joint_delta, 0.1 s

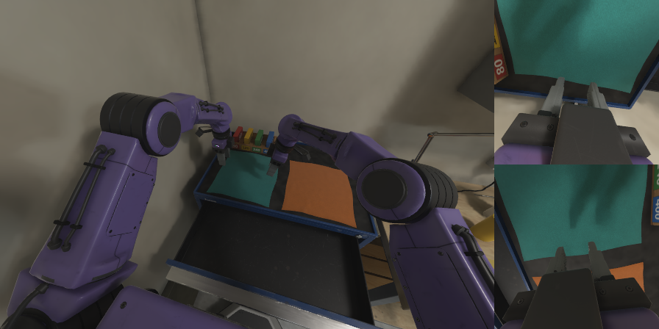R joints 116 -13 29 48 12 -75 -40, 610 44 1026, 0 23 -97, 100 -2 -1, 41. L joints 128 -1 -3 69 22 -71 -74, 617 255 1028, -1 0 -100, -100 2 1, 43. Torso joints 806. Base. Head 15 45. Camera 127 20 1524, 68 18 -71, 26 -97 0

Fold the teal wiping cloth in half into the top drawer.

R497499500496500498500500 L498500500497500499500500 B500500500 E499500
